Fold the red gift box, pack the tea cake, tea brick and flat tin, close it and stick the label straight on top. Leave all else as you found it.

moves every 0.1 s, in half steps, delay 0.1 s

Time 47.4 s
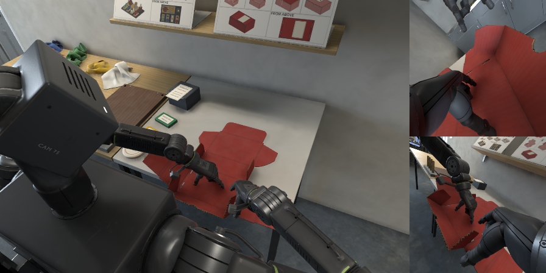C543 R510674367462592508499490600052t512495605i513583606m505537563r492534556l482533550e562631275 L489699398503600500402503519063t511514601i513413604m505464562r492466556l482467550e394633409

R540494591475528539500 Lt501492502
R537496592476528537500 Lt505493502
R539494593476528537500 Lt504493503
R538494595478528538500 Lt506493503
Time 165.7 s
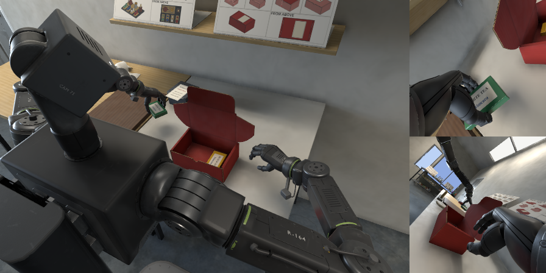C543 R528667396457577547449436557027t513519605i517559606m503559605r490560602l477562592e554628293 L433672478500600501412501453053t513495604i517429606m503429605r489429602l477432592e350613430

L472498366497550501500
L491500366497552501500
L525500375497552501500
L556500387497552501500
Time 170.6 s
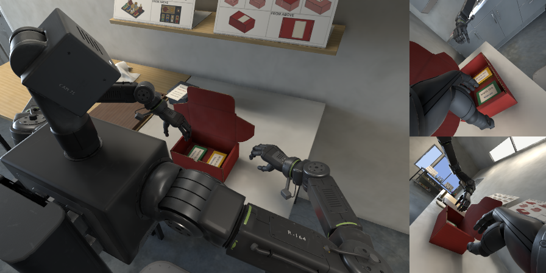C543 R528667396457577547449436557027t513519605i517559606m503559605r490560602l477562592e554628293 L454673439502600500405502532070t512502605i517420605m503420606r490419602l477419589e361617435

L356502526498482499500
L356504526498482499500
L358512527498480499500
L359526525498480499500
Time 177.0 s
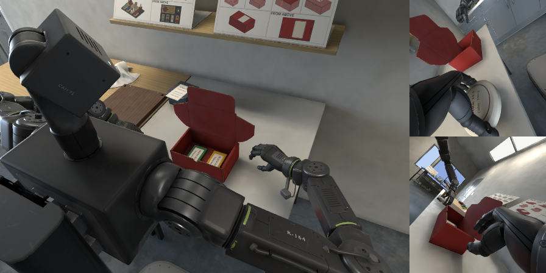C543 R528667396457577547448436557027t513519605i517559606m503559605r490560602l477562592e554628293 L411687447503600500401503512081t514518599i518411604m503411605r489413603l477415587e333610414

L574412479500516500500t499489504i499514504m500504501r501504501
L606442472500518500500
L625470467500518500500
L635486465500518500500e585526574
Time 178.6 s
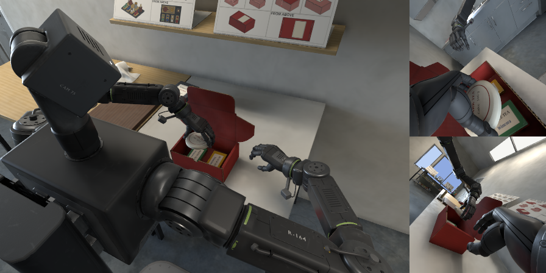C543 R528667396457577547449436557027t513519605i517559606m503559605r490560602l477562592e554628293 L483675430502600498411503545081t513518599i518413605m503411605r490414602l477415587e388622441

L503602497t500491503i499513503m500504500r500506501
L498588499
L496564498
L496540498
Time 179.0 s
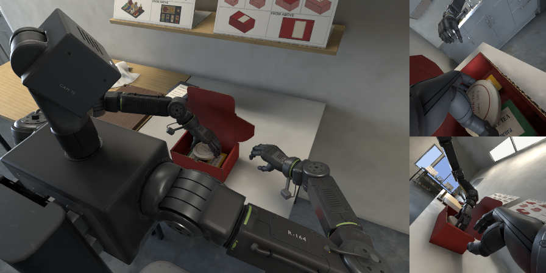C543 R528667396457577547448436557027t513519605i517559606m503559605r490560602l477562592e554628293 L486691429502600498411503545081t514517599i517412604m503411604r489414602l477415587e393631438

L496524498t498494502i499510503m500503501r501504501
Lt499498501i500503501m500501500r500501500
Lt500501500i500500499m500499500r500499500
Lt500501499i500499499m500498500r500499500l500498499
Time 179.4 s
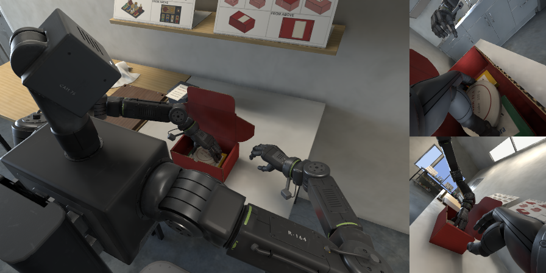C543 R528667396457577547449436557027t513519605i517559606m503559605r490560602l477562592e554628293 L486694429503600498411503545081t514518599i518411604m503411604r489414602l477415587e393632437

L497504501t501501499i500496498r500498500
Lm500498500r500498500l500498499
L497500501t500499501m500498500l500499499
L498480499t500498501i500497498m500498500
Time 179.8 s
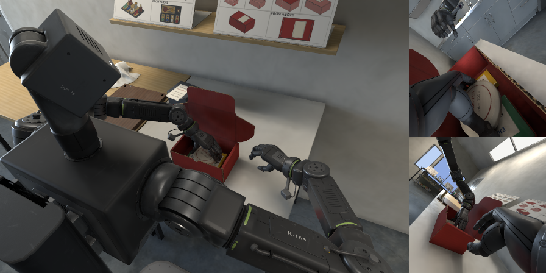C543 R528667396457577547449436557027t513519605i517559606m503559605r490560602l477562592e554628293 L486694429503600498411504545081t514521597i518409604m503409604r489411602l477413586e393632437

L498454499i500497498e497470512
L498424499i500497497l500499499
L496404498t499502499i500493496m500497499r500496498l500494496
L496392498t499503498i500493495m500492495r500490495l499489493
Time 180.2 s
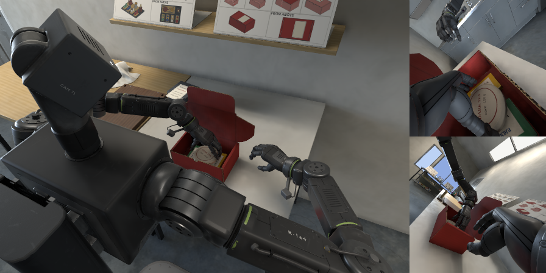C543 R528667396457577547449436557027t513519605i517559606m503559605r490560602l477562592e554628293 L486688429503600499411503545081t514519598i518408603m503408604r489411602l478415587e393629439

L496394498t499503499i500495497
L496422498t499501500r500493496
L496454498t500499501m500499499
Ll500498498
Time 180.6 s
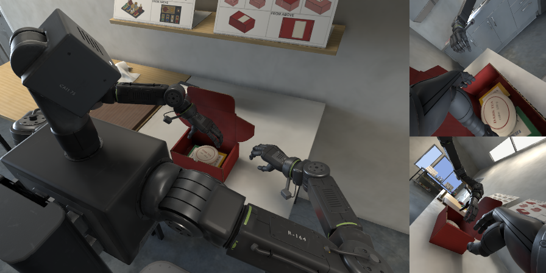C543 R528667396457577547449436557027t513519605i517559606m503559605r490560602l477562592e554628293 L486672429503600499411503545081t513522597i518402599m503400599r489401597l477405581e391621441

Lt500498501
hold
L498498499l499497498
hold
Li500499500
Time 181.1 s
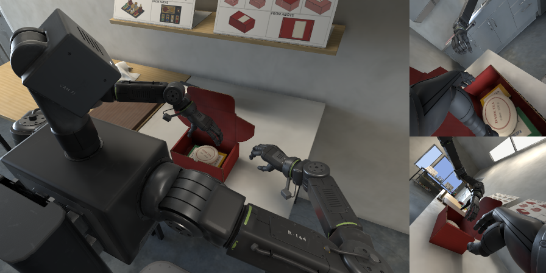C543 R528667396457577547449436557027t513519605i517559606m503559605r490560602l477562592e554628293 L486672429503600498411503545081t513520598i518402599m503401599r489400596l477405581e391621441

Li500499500
Lt500498502i500502502m500502502r501501501
Lt500495503i500506504m500505503r500503502l500501501
Lt501492505i500509505m500508505r500507504l500504503
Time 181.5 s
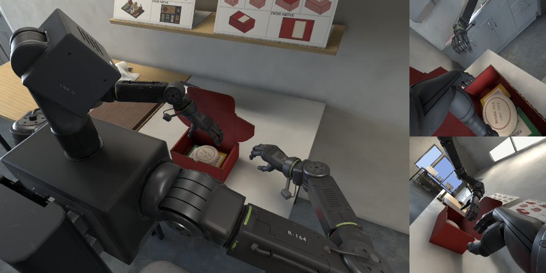C543 R528667396457577547449436557027t513519605i517559606m503559605r490560602l477562592e554628293 L486672429503600498411503545081t513518600i518403600m503402601r489401597l476404579e391621441

Lt500492504i500508504m500508504r500508505l500507505
Lr500507504
hold
Ll500503502
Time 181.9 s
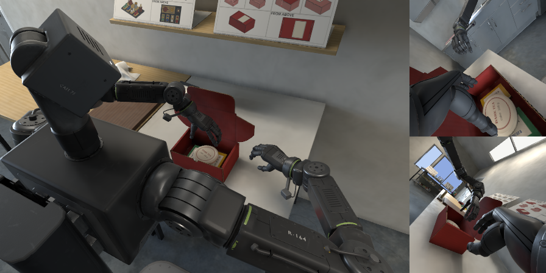C543 R528667396457577547449436557027t513519605i517559606m503559605r490560602l477562592e554628293 L486672429503600498411503545081t513511603i518411604m503410605r489409602l476410584e391621441

Ll500503502
R509500515498504499500t500495500i500505500m500505500r500505500l500505500 L486498502497500492500t500495501i500505501m500506500r500505500l500505503
R528500539494512495500t500489500i500511500m500511500r500511500l500510500e498526528 L465496508490500480500t500493501
R548500568488520492500t500484500i500516500m500515500r500514500l500514499 L445494514482500467500t500492501i500505501m500506501
R558498584485524489500r500512500 L432492519479500460500t500494500i500506500m500506500r500504500
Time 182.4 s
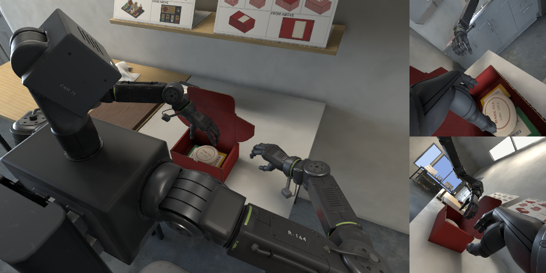C543 R531668399459578547450437559041t513513605i517566606m503566605r490567602l477569592e554631296 L484671430508600496411509545077t513505604i518416605m503415605r489414602l477415587e385623440

R560494594485526489500 L426494521478500457500t500495500m500505500r500504500
R558486599485526489500l500502499 L426494521477500454500t500495500i500504500m500505500r500504500l500497499
R534482599484526488500m500501500 L426494521477500454500t500495500i500505500m500505500r500504500l500496498
R493482592484528486500 L425496520477498454500t500494500i500505500m500505500r500504500
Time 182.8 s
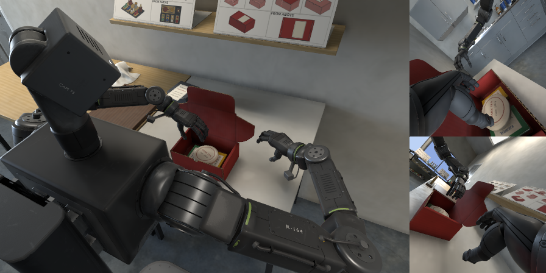C543 R540667413469584545455445570060t513503605i517576606m503575605r490576602l477577591e555633308 L474670432530594485416534543064t513498604i518421605m503421605r489419602l476414587e369630434

R467484571488524488500 L425496520477498454500t500495500m500505500r500504500e426540450
R467486544l500499501 L425496520477498454500t500495500i500505500m500505500r500504500
R477490520 L427496519477498454500t500495500i500505500m500505500r500505500
Rl500499500 L429496520477498454500i500505500m500505500r500505500e460548448
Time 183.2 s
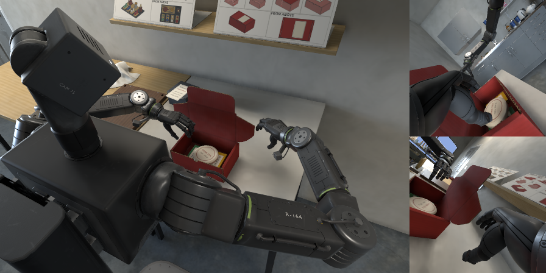C543 R537666424478588542460453579060t512503605i517576606m503575605r490576602l477577591e557631314 L463669435551582475427557537052t513492604i518428605m503428605r489424602l477412585e357636426

Rl500501500 L443512518480500462500t500496500i500505500m500505500r500505500e479558451
L464540512486500474500t500496500i500505500m500505500r500505500e502564457
L481552507i500505500m500505500r500505500e516556470
L495542502t500497500i500505500m500505500r500505500
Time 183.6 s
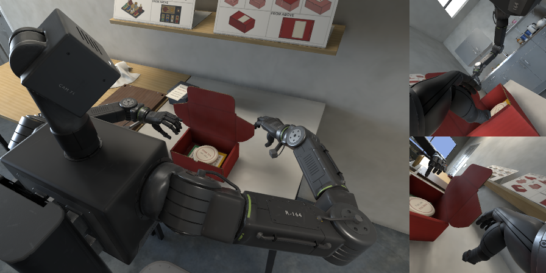C543 R537665424479588543461453579060t512503605i517576606m503575605r490576602l477578591e557631315 L456671437566568468439573531041t513488604i517434605m503434605r490430602l477412585e355644419

L498524499t500497500i500505500m500505500r500505500
Li500505500m500505500r500505500
Lt500497500i500505500m500505500r500505500
Lt500497500i500505500m500505500r500505500
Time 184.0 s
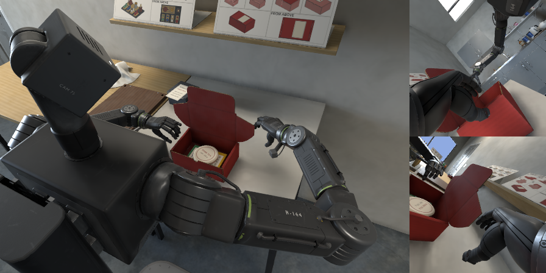C543 R537665424479588543461453579060t512503605i517576606m503575605r490576602l477578591e557631315 L455675438567567467440575530032t513485604i517440605m503440605r490436602l476412585e356647418

Lt500497500i500505500m500505500r500505500
Lt500497500i500505500m500505500r500505500
Lt500497500i500505500m500505500r500505500
Lt499496500i500505500m500505500r500505500
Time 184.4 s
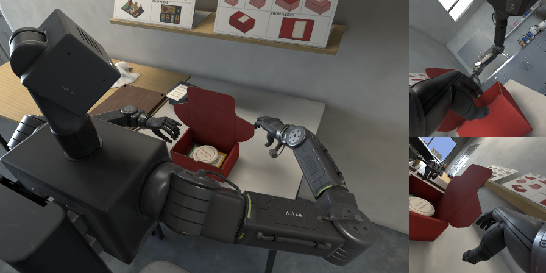C543 R537665424479588542461453579060t512503605i517576606m503575605r490576602l477578591e557631315 L455676438567567467440574530024t513482605i517445605m503445605r490441602l476412585e356647418

Li500506500m500505500r500505500
Lt500496500i500505500m500505500r500505500
Lt500496500r500506500
Lt500496500r500506500
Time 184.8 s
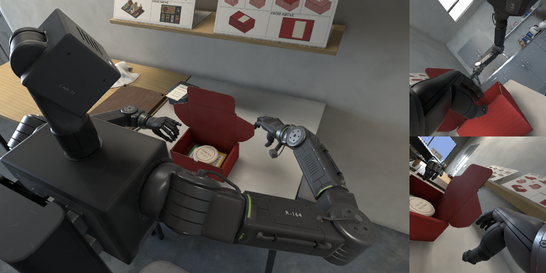C543 R537665424479588543461453579060t512503605i517576606m503575605r490576602l477578591e557631315 L455676438567567467440574530013t513477605i517452606m503452605r490448602l476412585e357647418

Lt500496500
Lt500496500
Lt500496500
Lt500496500
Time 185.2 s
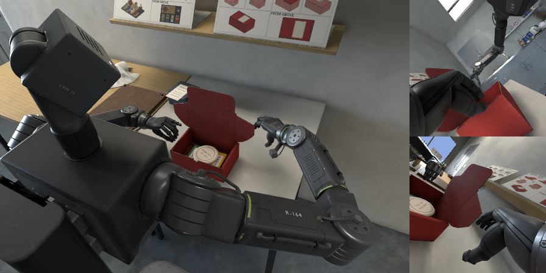C543 R537665424479588543461453579060t512503605i517576606m503575605r490576602l477578591e557631315 L455676438567567467440574530007t513473605i517453606m503453605r490453602l476412585e357647418

L499502497t500499500i500501500m500501500
L502514496t501492497i500505498m500503499l500501500
L504524495500498500500t500498500i500501500m500501500l500503501
L505526494t500493498i500503499m500502499l500506503
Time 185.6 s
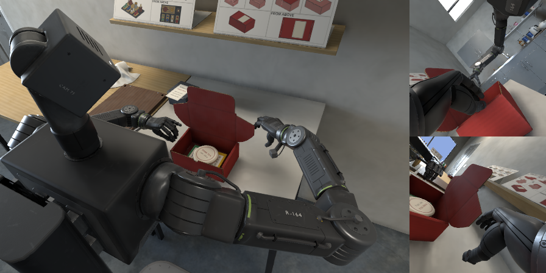C543 R537665424479588543461453579060t512503605i517576606m503575605r490576602l477578591e557631315 L456677437567567467440575530000t513467603i517456605m503455605r490453602l477413586e357647418

R493498492 L505526494t501488495i500506497m500503498l500510505
R473498472e506482478 L504528495t500502500i500498500m500498500l500516506
R451500453498502499500 L502528496t500504502l499529504
R437502445498512499500 L502526496m500498502l500524502
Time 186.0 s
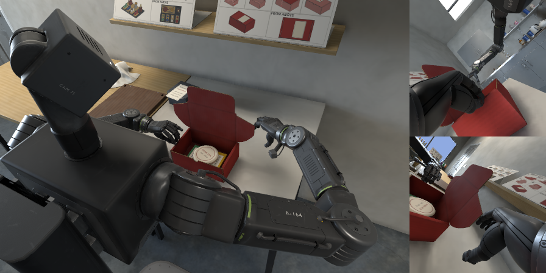C543 R535665422479588543461453579060t512503605i517576606m503575605r490576602l477578591e558629312 L456680437567566467440575529000t513465603i518455605m503454604r490453602l476426592e358649417

R430504446497520501500 Ll500516500
R423506451497526501500e497492459 Li500501500l501509499
R409504467499530502500i501500499e479544468 Li500502500m500503502
R398500482502536501500e459596483 Li500503500m500504502
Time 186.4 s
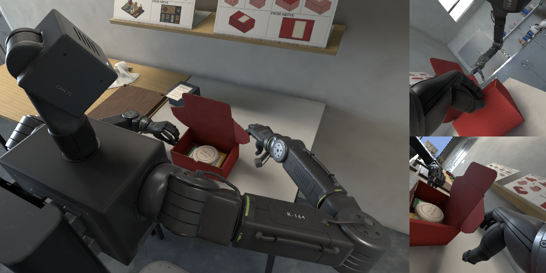C543 R526666415484589543467454583060t512503605i517576606m503575605r490576602l477578591e558625307 L455681437568566468441575529005t513468605i518451606m503450605r490453602l476448593e359650417

R399494509504544502500i502500500e439634514 Lm500505502
R408488537504552500500 Li500504499
R426486561504556502500 Lm500505501
R444488580502558501500i502501500 Lm501506501
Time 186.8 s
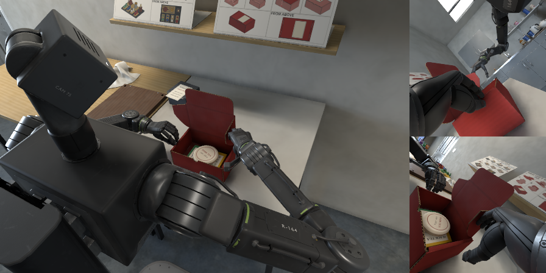C543 R510666414492589545483455587059t513503605i517574605m503575605r490576602l477578591e551641307 L455680437568565468441576529004t513468605i518452606m503451605r490453602l476451592e359650417

R463492586502556501500i501502500 Li500504499
R478496587500556500500
R486498568500552500500i500502500 Lm500507501
R489500543500550500500 Li499503498m500507500
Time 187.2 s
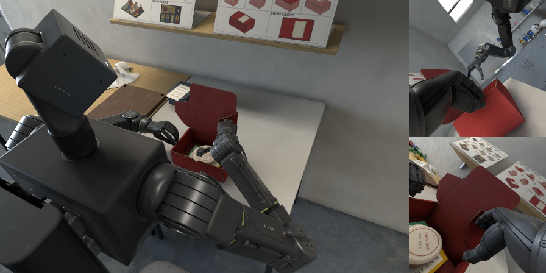C543 R503665426505588546510453588059t513503605i519575605m503574605r490576602l477578591e536661323 L455680438569565468441576529004t513468605i518453606m504451606r490453602l476451592e359650417

R491502520500540500500i499501500m501502500 Li499502499m500510498
Rm500501500 Li500498500
L503512495m501517494
Lm501519493
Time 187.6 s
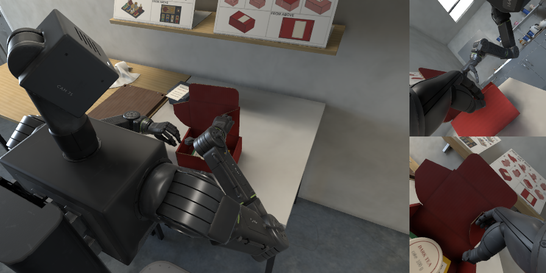C543 R501665431515588544530453583060t513503605i518575606m503576605r490576602l477578591e523668333 L456681437568565468442576529007t513468605i517455605m503443611r490453602l476451592e359650417

Lm501521492
Lm501522490
Ri500502499 Lm501524489
Lm501525487
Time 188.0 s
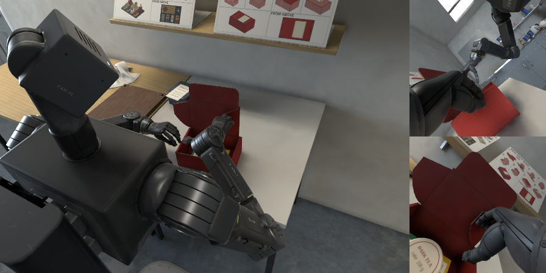C543 R501665431516588544531453583060t513503605i517575606m503576605r490576602l477578591e523668333 L456681437568565468442576529007t513468605i518454605m503444610r490453602l476451592e359650417

Lm501526485
Lm500527484
Lm501528483
Lm502528482
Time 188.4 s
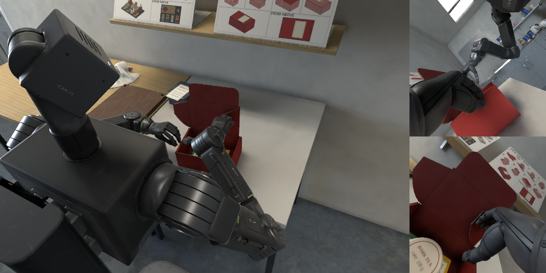C543 R502665431516588544531453583060t513503605i517576605m503576605r490576602l477578591e523668333 L457682437568566468441575529001t513468605i518454605m504454605r490453602l476451592e359651417

Ri500501501 Lm500498501
Lm499488508
Lm499486510
R493498497i501501500 Lm499489507
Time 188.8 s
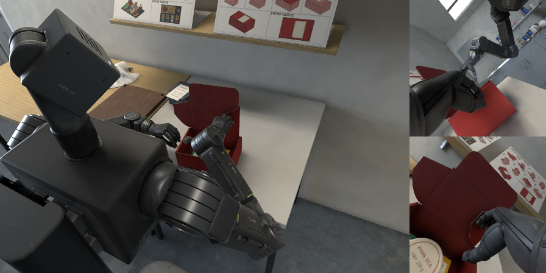C543 R501665432516588544531453583060t513503605i517576606m503576605r490576602l477578591e523668333 L456683437567567467440575529000t514468605i518454605m504461601r490453602l476451592e359650417

R466498498
R441496488e450522512
R427494467e425536492
R430492441e408544464 L499494497
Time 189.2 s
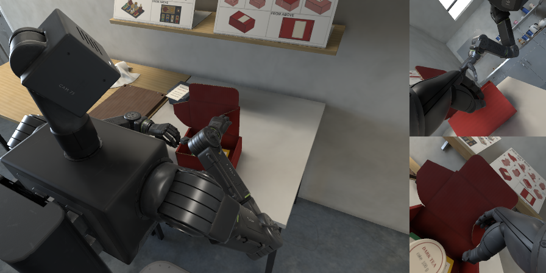C543 R496665431516588544531453583061t513503605i518576606m503576605r490576602l477578591e518671334 L457683437567567467440574529002t513468605i518454605m503454605r490453602l476451592e359650417

R436492424i500499500e397546442 L499480497
R450492422500496500500t500504500i499497500m500496500r500496500l500498501e405540430 L499464497
R477496439504482502500t500505500i499496500m500495500r500495500l500496501e443524423 L496452500
R505500460507466503500i500496500m500495500r500495500e505504423 L481450507501496503500t500503500i500496501m500496500r500496500l500497500
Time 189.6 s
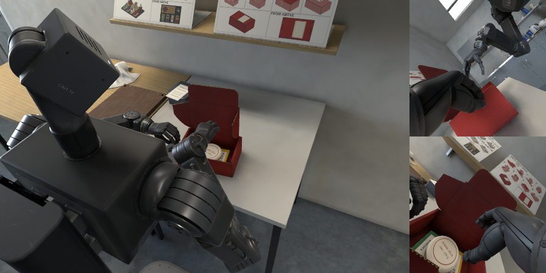C543 R487663420515588544529453583058t513504605i518575605m503574605r490574602l477577591e504677324 L456680437567567467440574529002t513468605i518454605m503454605r490453602l476451592e358649417

R525504479509456504500t500504500i500496500m500495500r500495500l500494500e564482428 L456464519500484509500t500509500i500490501m500491500r500492500l501493500e450472488
R534504487513450506500t500504500i500496500m500495500r500495500l500495500e605462434 L433480535501472516500t500514500i500485500m500486500r500490500l500487500
R538506489513448506500t500504500i500496500m500495500r500495500l500495500 L420490549502462521500t500517500i500483500m500483500r500487500l500487500
R538504489513448506500t500504500i500495500m500495500r500495500l500495500 L421488561503458523500t500518500i500482500m500482500r500485500l499481500
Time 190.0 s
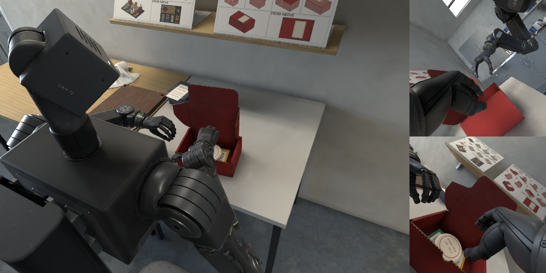C543 R489664418505587549514450586048t513509605i518571605m503569605r490569602l477570592e511675316 L451675440566569472436572526017t513475605i518445606m503446605r490446602l477444592e352645416

R540504490513448506500t500504500i500495500m500495500r500495500l500495500 L441480572503456523500t500516500i500484500m500484500r500482500l500484499
R542504491513448506500t500504500i500495500m500495500r500495500l500495500 L460472583503456523500
R541504492512448508500t500504500i500495500m500495500r500495500l500495500 L477466588503454523500r500492500l501496499
R541504492512448508500t500504500i500495500m500495500r500495500l500495500 L490464588501456522500
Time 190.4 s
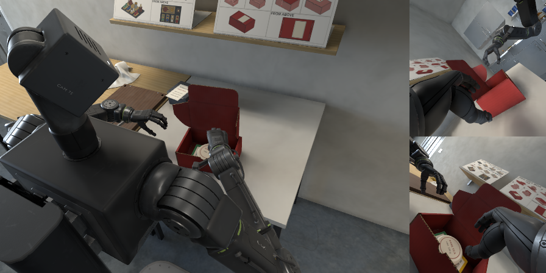C543 R494665416486583554488444582037t513514605i518564606m503562605r490562602l477564592e535660307 L440672452561578489422562508058t513495605i518425606m503425605r490426603l476424591e342635415

R538504493512452508500t500504500i500494500m500495500r500495500l500495500 L505468579502458521500
R534502494510456507500t500505500i500494500m500495500r500495500l500495500 L517472569502462519500l500499500
R531502499510464507500t500505500i500494500m500495500r500495500l500495500 L526478554503468517500
R532502502506474505500t500505500i500494500m500495500r500495500l500495500e585332559 L531484532503474512500
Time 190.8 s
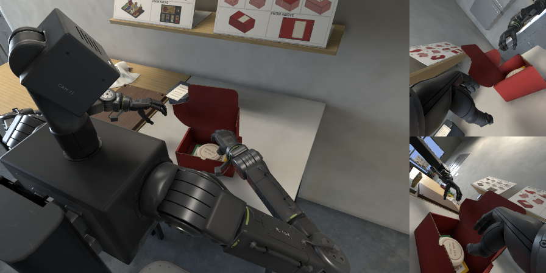C543 R497666416468579553469439573025t513519605i518557606m503556605r490556602l477558592e553639310 L440668465553585501415552490060t513497605i518424605m503424605r490425603l477423591e342629418

R539502501505484503500t500505500i500494500m500495500r500495500l500495500e564344562 L533490511502478510500
R535502496504488502500t500505500i500494500m500495500r500495500l500495500e543368555 L535492496503482508500
R528502491502486501500t500505500i500494500m500495500r500495500l500495500e527396547 L534492489501484507500e513468524
R521502492502484501500t500505500m500496500 L534492487501484507500e515470525
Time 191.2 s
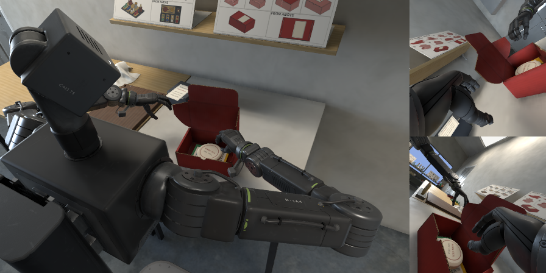C543 R502666416461576552463436567013t513524605i518550606m503550605r490550602l477552592e561618319 L445667468547588508414547481060t513497605i518424605m503424605r490425603l477423591e344626422

R520504496504478502500t500505500 L529492489502488505500e514472522
R525504498505468503500t500506500
R532506497509458504500t500507498i500496498m500498499e499452559 L510496493502496501500
R537506497509450504500t500503500i500500499m501500500e496472557
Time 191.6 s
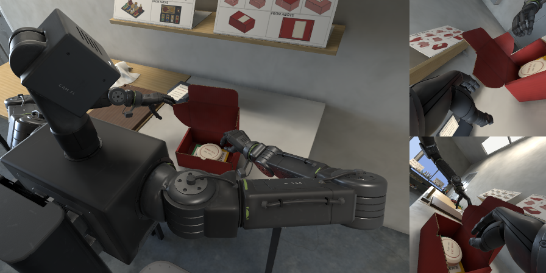C543 R505666416454574549456433560004t513530605i518547606m503547605r490547602l477549592e562609326 L449666467544589511414545476060t513497605i518424605m503424605r490425603l477423591e346622424

R537508495509446504500m501500500e492498556
R537508497510444502500t500499501i500502501m500501501e489510557
R537510497510446502500e486522560
R538508500510446502500e481524570
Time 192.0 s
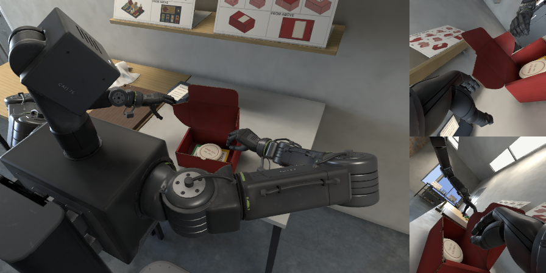C543 R510667416440570539444429542002t513532605i518547605m504547605r490547602l477549592e560609334 L450666467544589512414545475060t513497605i518424605m503424605r490425603l477423591e346622424

R532520502509454504500e476532571
R521544503
R507554503504484502500
R501544503
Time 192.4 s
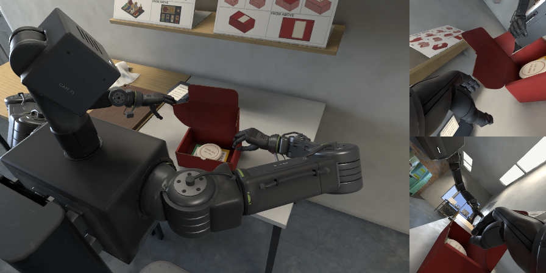C543 R515670416432568528438426526002t513532605i518547605m503547606r490547602l477549592e558613342 L450666467544589512414545475060t513497605i518424605m503424605r490425603l477423591e346622424

hold
hold
hold
hold
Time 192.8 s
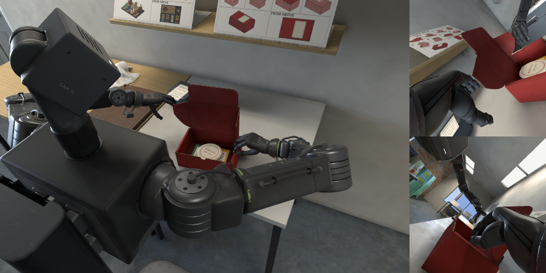C543 R515675416431567527437426524002t513532605i518547605m503547606r490547602l477549592e556617345 L450666467544589512414545475060t513497605i518424605m503424605r490425603l477423591e346622424

hold
R499512497
R496524498499500502500
R494530499
R491528500 L501498494
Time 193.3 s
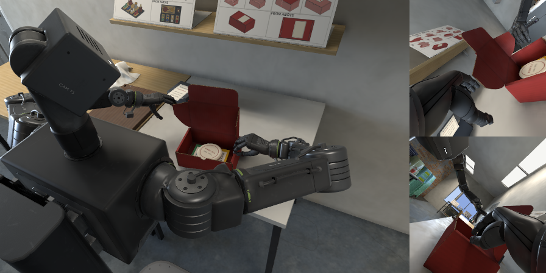C543 R515678416431567526437426524002t513532605i518547605m503547606r490547602l477549592e555619346 L450666467544589512414545475060t513497605i518424605m503424605r490425603l477423591e346622424

R494526499 L501494470
R494528499 L502490439500498500500
R496526498 L506494419500492500500
Rm500497499 L511498415500484500500e481540469
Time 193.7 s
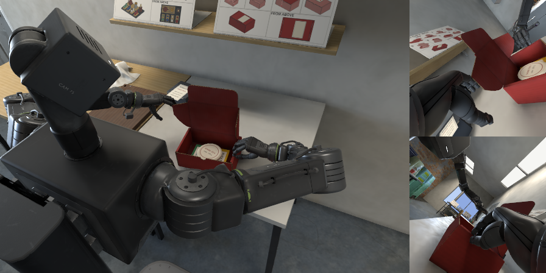C543 R514680416430566527438425523004t513532605i518548606m503550606r490547602l477549592e554621347 L450665462543589512414545475060t513497605i517424606m503424605r490425603l477423591e344621423

Ri500497499m500495498 L513502420501476498500
Ri500495499r500498500 L526502420502468496500
Rm501493498r500497500 L547500416503458497500i501500500
Ri500494499m501492498 L571494423503452497500
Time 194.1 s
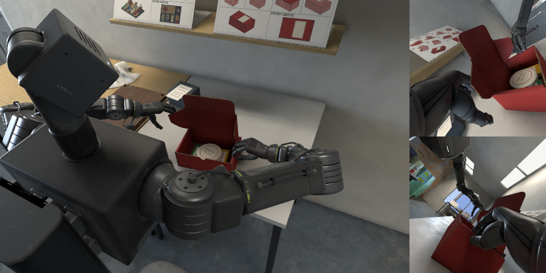C543 R514681416430566527438425523006t513532605i518550606m503551606r490549602l477549592e554622347 L452666449542589517418545465059t513497605i517425605m503424605r490425603l477423591e343632417

Ri500493498r500496499 L592490443503446497500
Rm500491497 L602488470502444496500
Ri499492497m500490496 L604488495501446498500
Ri499492497r500496499 L598492517501446498500i502498500
